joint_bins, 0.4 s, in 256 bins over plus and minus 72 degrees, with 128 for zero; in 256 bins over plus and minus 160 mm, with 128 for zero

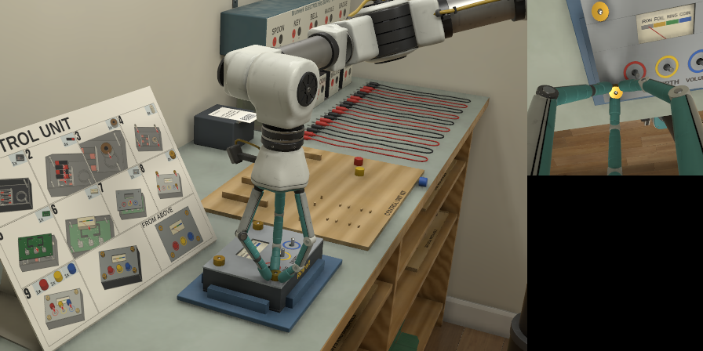R joints 71 -14 -88 65 -109 88 28, 409 277 68, 0 0 -100, -64 -76 0, 11, tips 0 -11 199, 11 5 199, -11 6 199. Torso joints 458. Base. Camera 45 1179 616, 37 -85 -37, -91 -41 5

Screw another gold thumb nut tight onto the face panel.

123 128 136 128 119 134 217 0 128 128 128 128 128 128 128 128 128 128 128 128 128
